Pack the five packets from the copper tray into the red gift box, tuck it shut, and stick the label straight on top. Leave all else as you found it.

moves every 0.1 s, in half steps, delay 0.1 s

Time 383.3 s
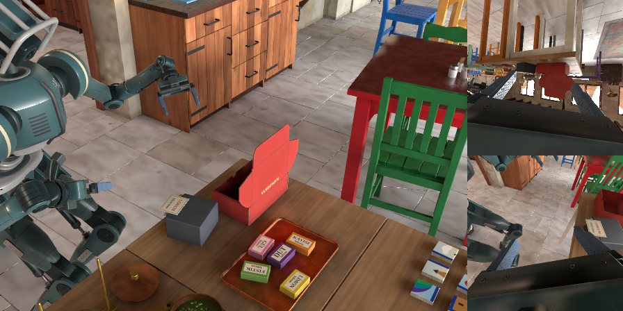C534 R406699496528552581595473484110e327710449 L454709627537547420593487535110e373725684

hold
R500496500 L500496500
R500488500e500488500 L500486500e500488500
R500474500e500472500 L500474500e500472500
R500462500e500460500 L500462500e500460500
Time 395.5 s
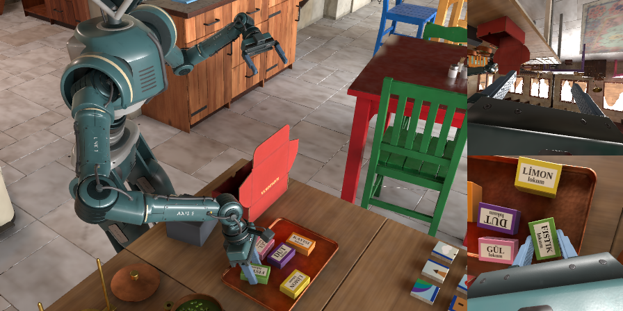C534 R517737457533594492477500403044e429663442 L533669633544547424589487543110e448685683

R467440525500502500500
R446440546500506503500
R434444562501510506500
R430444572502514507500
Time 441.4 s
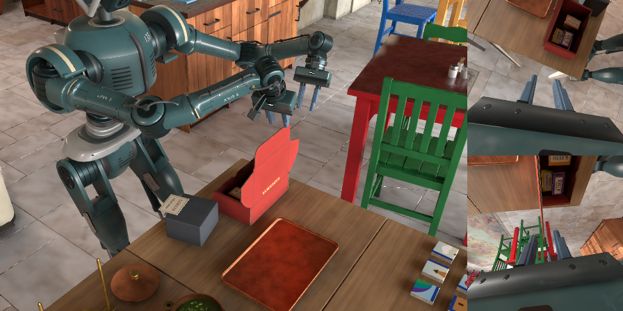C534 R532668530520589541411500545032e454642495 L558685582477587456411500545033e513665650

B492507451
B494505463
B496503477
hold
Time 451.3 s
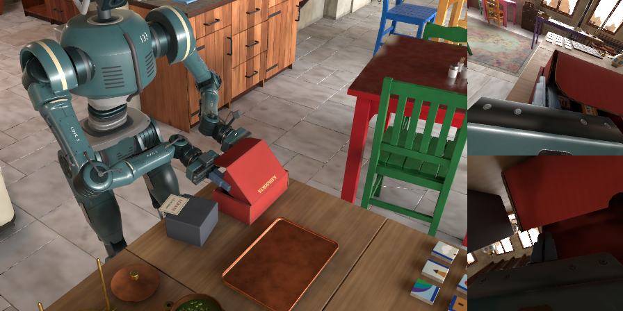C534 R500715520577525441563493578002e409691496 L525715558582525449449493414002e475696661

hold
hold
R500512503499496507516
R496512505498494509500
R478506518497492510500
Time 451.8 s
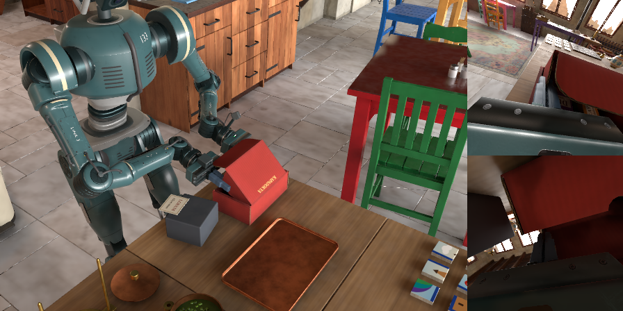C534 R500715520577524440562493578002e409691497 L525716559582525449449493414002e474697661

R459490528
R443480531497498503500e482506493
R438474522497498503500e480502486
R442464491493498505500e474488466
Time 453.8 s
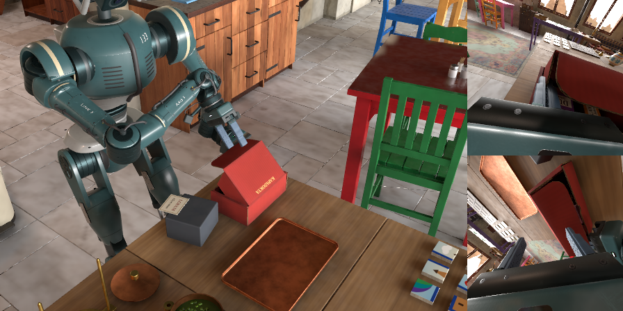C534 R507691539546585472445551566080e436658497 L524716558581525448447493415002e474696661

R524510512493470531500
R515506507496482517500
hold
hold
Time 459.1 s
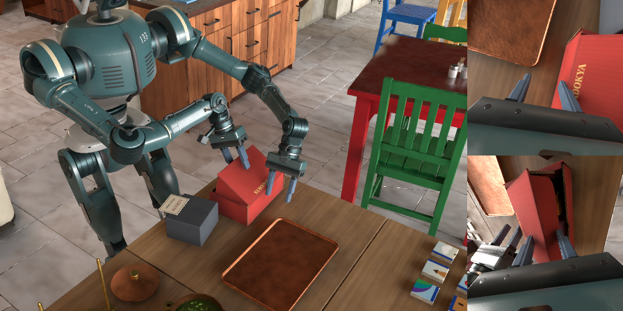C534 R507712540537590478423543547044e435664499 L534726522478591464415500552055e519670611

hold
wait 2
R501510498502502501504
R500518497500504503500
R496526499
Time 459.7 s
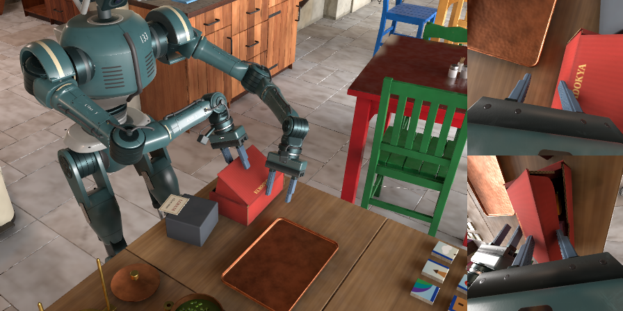C534 R507713541537590478423543548048e435664499 L534726522478591464415500552055e519670612

R494530501500502503526
R496524499
R500512497500500500500
hold
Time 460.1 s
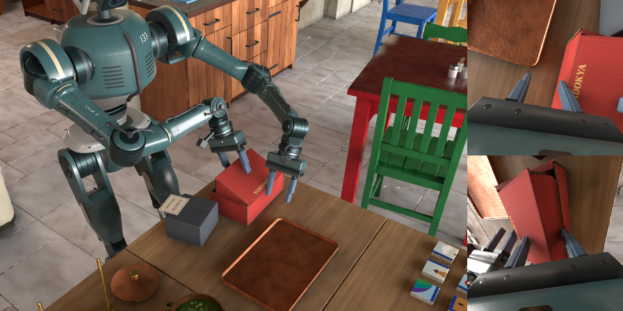C534 R506717541535591478423542549071e434667500 L534726522478591464415500552055e519670612

R499500502
R489504507
R480512512
R480520512
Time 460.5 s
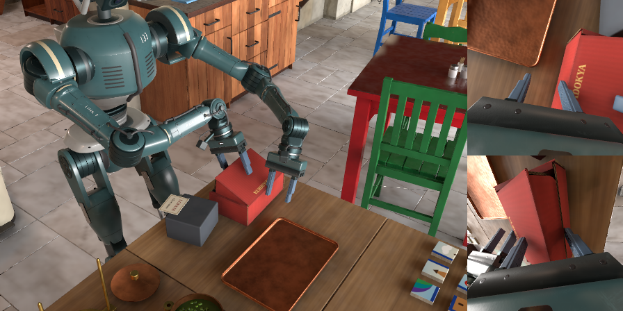C534 R505718541536591478423542549075e434667499 L534726522478591464415500552055e519670612

R485526509
R491530505
R493532505
R495530503
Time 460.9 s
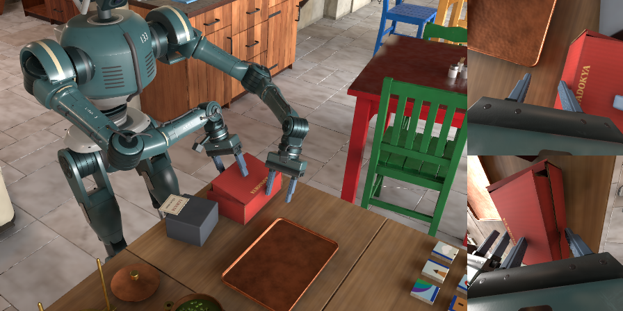C534 R503722543536590477424543548076e432670500 L534726522478591464415500552055e519670612

R496526502
R496520502
R496516502
R496516502
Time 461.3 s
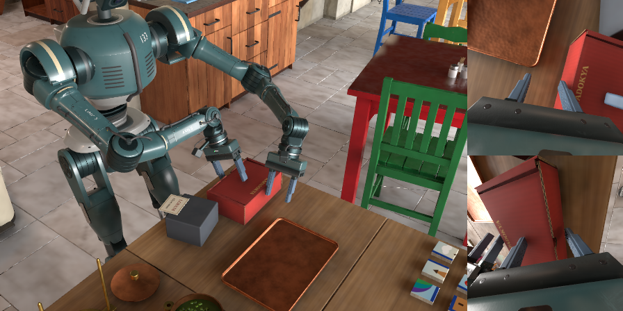C534 R502726543537590477424543548076e432671500 L534726522478591464415500552055e519670612

hold
hold
R494492501 L500480503
R488472498506496502500 L499458507500500500460
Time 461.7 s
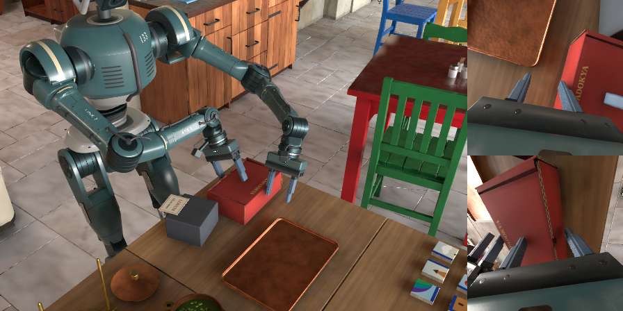C534 R502726543538590476424545548076e431672500 L534726522478591464415500552055e519670612

R472466490515482491500 L494446513500500500460
R448480481523470478460 L485452521500500500460
R428490477528464469460 L479460529498502499468
R414490478528464463460 L474466535
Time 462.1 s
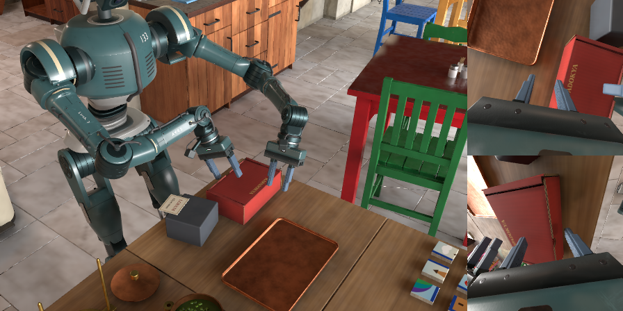C534 R497721541545589489422545543075e423672490 L533717524478591464414501552036e521667616

R406488479523470462461 L471470538497500500500
R401492473516478461500 L468474539
R400494464505492463500 L468474539498500499500
R406496454492504465500 L468476539498500499500
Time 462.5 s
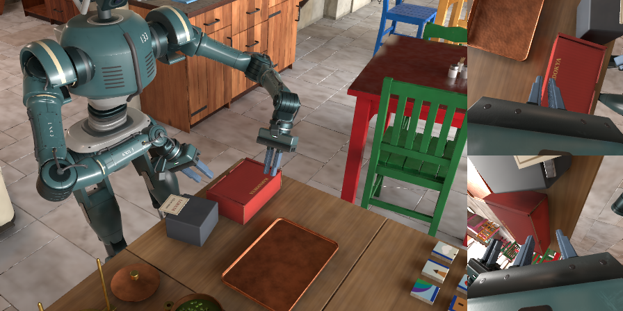C534 R478719536567573515427559535040e391674472 L527710532479590462415502552013e522666626

R413502442478516467500e359510508 L471476538
R420504427466524469500 L475478534497500500500
R432506418458530473500 L483486520
R447504417455532476500 L494496508
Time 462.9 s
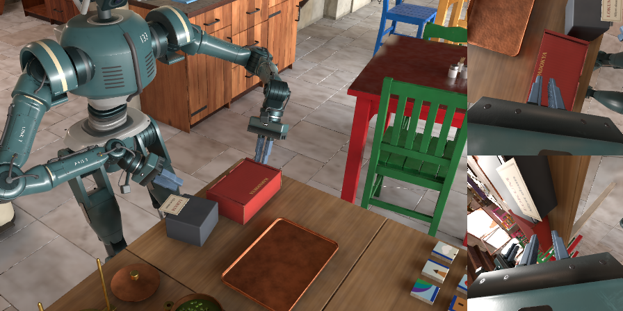C534 R457719522584554496449581529028e356677474 L520705540480590460415504552013e521663636

R459502430458528481500
R470500445467520486500
R484500469481512492500
hold
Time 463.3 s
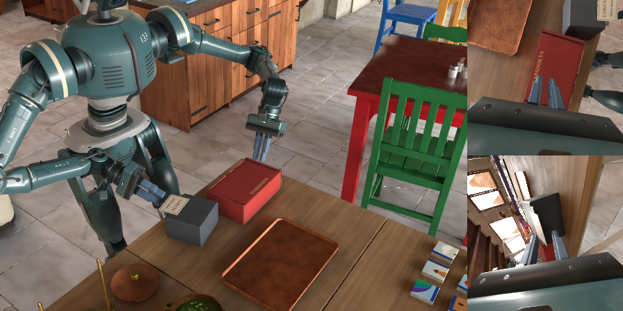C534 R450719510587540471463592516028e349678477 L520705541480590460415504552013e521663636

hold
hold
hold
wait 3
R507502498495500491490
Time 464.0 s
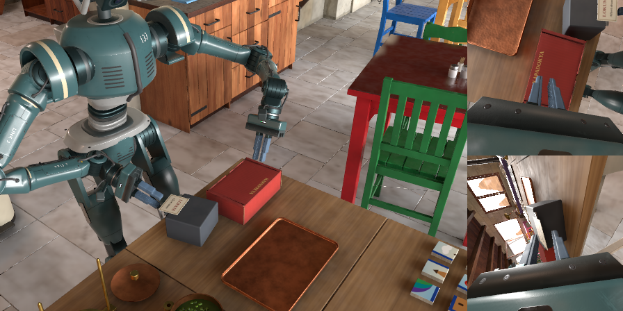C534 R449719509587538467465593513028e348678478 L520705541480590461415504552013e521663636

R514502499491500480500
R517502498489500473500e511520512
R518500500489500470491
R517502498489500473500
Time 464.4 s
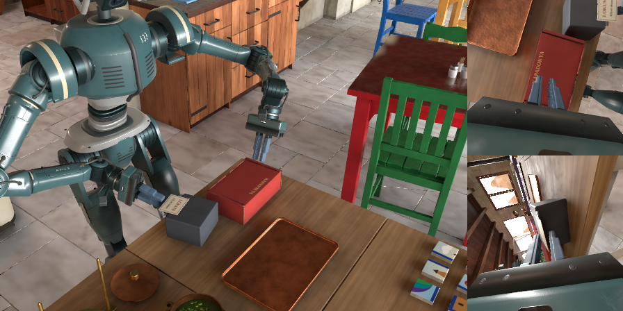C534 R452720508591523466479597507013e350682480 L520705541480590460415504552013e521663636

R518502497492500478500
R519500495494500482500
R519500492494500485500
R511500496
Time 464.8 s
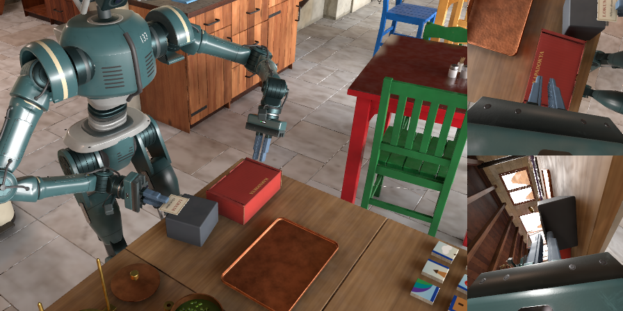C534 R455720508593508465493600502010e352685482 L520705541480590461415504552013e521663636

R503500497498500499490
R496498502500500500500
R492496504
R488496505
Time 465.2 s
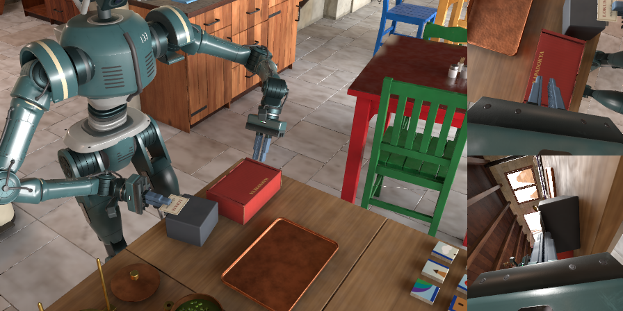C534 R456720507594504465496600501000e353686482 L520705541480590461415504552013e521663636

R482492506
R478488508
R480482509
R482476509
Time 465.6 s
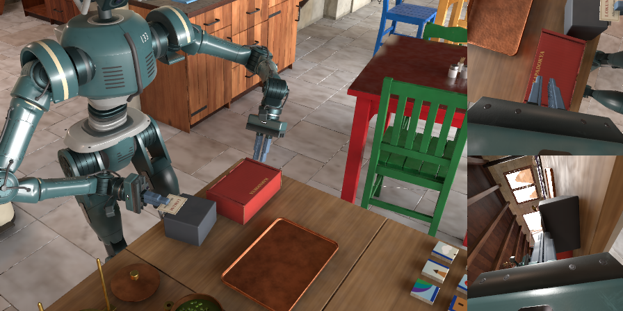C534 R455720508594505465495600502000e352685482 L520705540480590461415503552013e521663636

R485472509
R486474507
R488474505
hold
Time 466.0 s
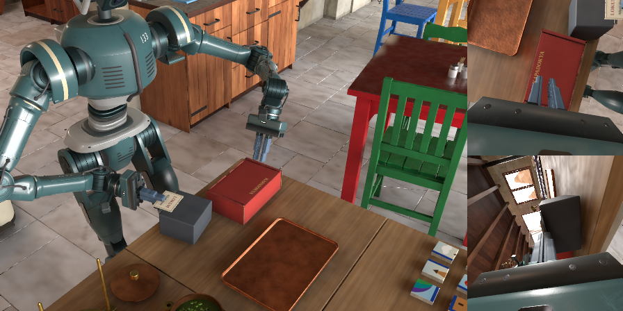C534 R452717509593506465494600502000e349684482 L520705540480590461415503552013e521663636

hold
R497486503
hold
hold
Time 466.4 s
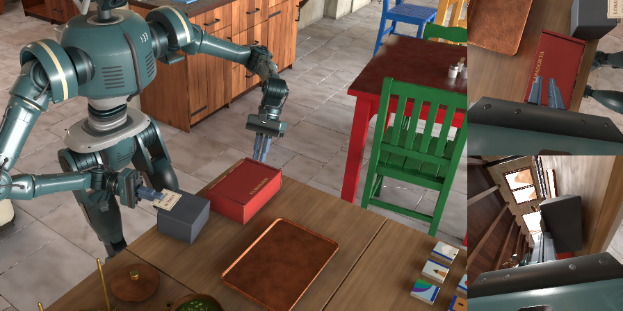C534 R451716509593506465494600502000e349684482 L520705540480590461415503552013e521663636

R500494503
R502502501
R504508501
R510510498
R517512496
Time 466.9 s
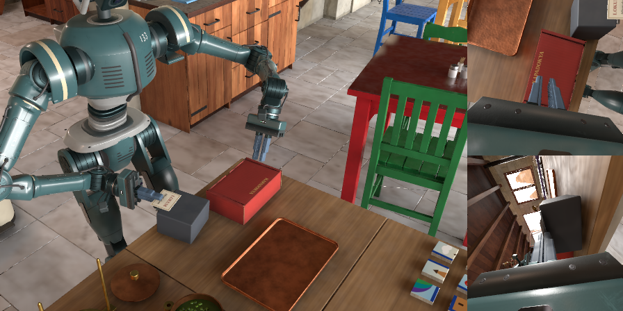C534 R450717509593505465496600501000e349684482 L520705541480590461415504552013e521663636

R522512492
R527510489
R527502489
R525504489
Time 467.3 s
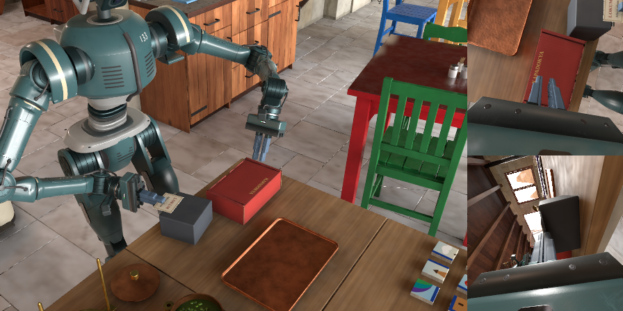C534 R452720509593504465496600501000e350686483 L520705541480590461415504552013e521663636

R526504488500500500520
hold
R515504491500500503527
R497500500505500512500e499488489
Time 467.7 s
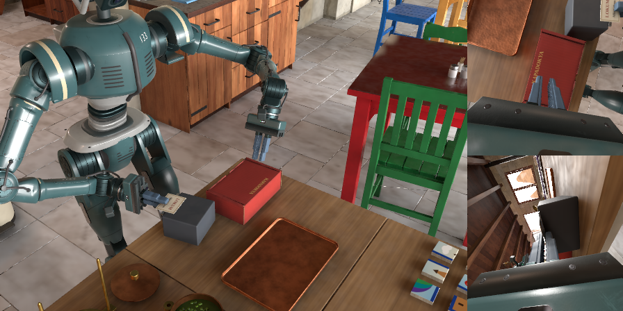C534 R455720508593503465497600501010e352686483 L520705541480590460415504552013e521663636

R481498508509500523500
R477496509511500530500
R474496512513500534500
R475494511515500533500
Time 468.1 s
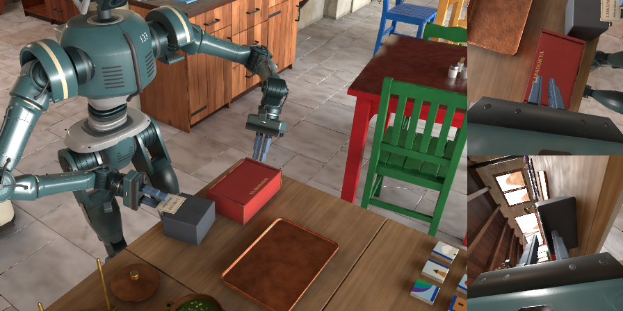C534 R453720509591521465480598507028e350682480 L520705541480590461415504552013e521663636

R478496508511500527500
R486498504506500515500
R496500502502500507500
R500500500
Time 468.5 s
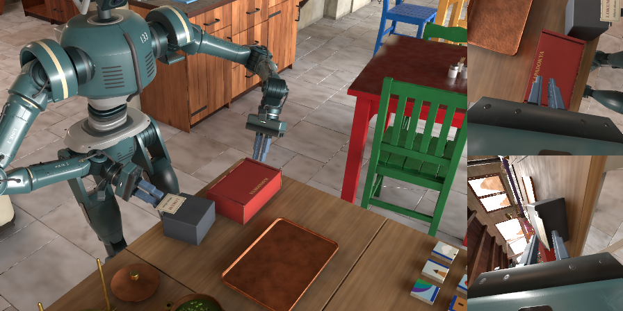C534 R449719510587537467465593513028e348679478 L520705541480590460415504552013e521663636

hold
L497500497500500500487
L480502483500492500500
L460504467497484500500
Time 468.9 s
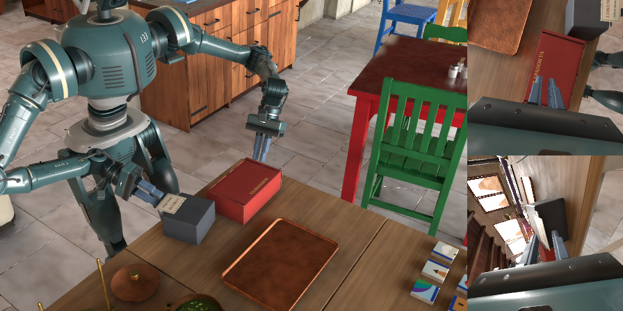C534 R449719510586538467464592513028e348679478 L519705540480590460414504551004e521663635

L441506452496478502500
L432506444495472503500
L427506440495470503500e495524449
L426506442495470503500
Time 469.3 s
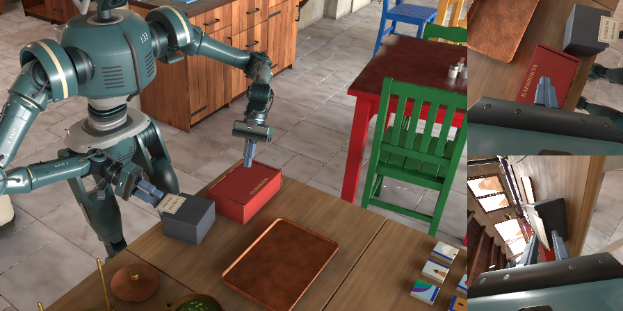C534 R449719510586538467464592513028e348679478 L509706531485588456408504538000e521667630

L427506440495470503500
L427506440495468503500
L427506440496468502500
L426506442495470503500
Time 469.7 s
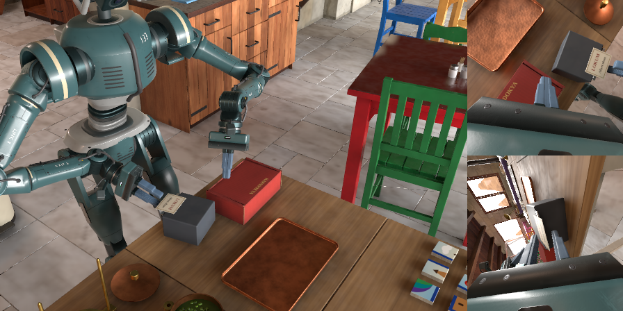C534 R449719510586538467464592513028e348679478 L492707517495586450401503515000e516675613

L426508442495470503500
L428508443495470503500
L432510447496472502500
L443516456496476502500
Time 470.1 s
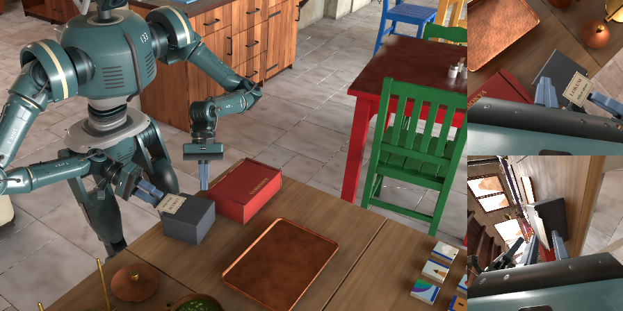C534 R449719510586538467464592513028e348679478 L477709505504585447400501493000e507682597

L466526472497484500500
L483538486
L495538496
L500532500
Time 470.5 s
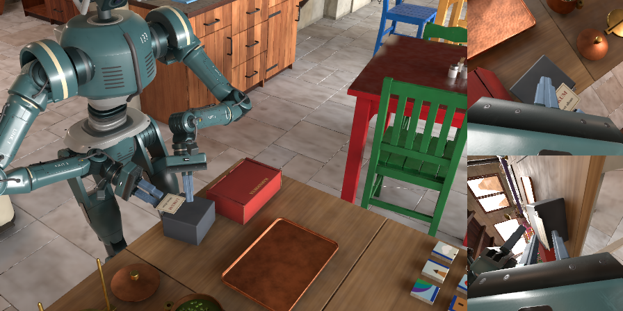C534 R449719510586538467464592513028e348679478 L471715500509584446401501484000e502686593

L502524501499500502500
L502520501
hold
hold
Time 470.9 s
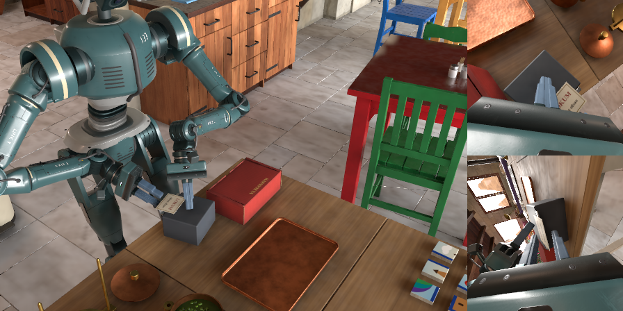C534 R449719510586538467464592513028e348679478 L471719500509584446401500484000e501688595

hold
L501508498
L501510498
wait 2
R504502498496500489490
R507504498491500477500
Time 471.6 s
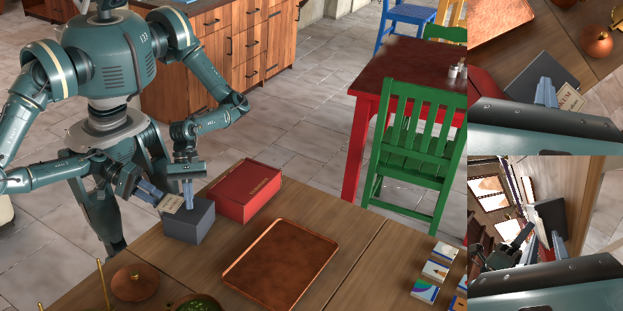C534 R449719510587535467467594513028e348680479 L471719500509583445401500484000e501688595

R508506496487500469500
R510504498485500467495
R514502496489500470500
R518500494491500477500e521516507
